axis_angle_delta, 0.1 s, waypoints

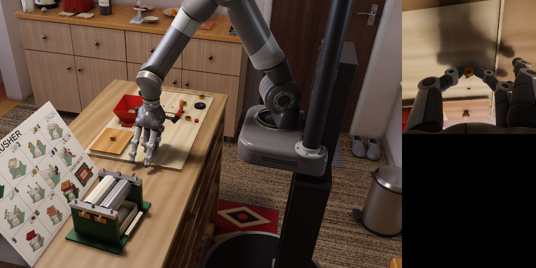R 487 73 41, 0 0 -100, 12 99 0, 21, tips 0 -23 175, 30 102 173, 0 20 178, -30 103 173. Base. Camera 37 1229 877, 19 -82 -53, -97 -25 4

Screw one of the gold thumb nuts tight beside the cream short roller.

position: 0.0 0.0 1.0; rotation: 0.25 0.57 -0.78 0.1; gripper: 0.6; thumb: 0.0 1.8 -0.7; index: 0.0 -0.5 0.2; middle: 0.0 -2.7 -1.2; ring: 0.0 -0.5 0.3
base: 0.0 0.0 0.0
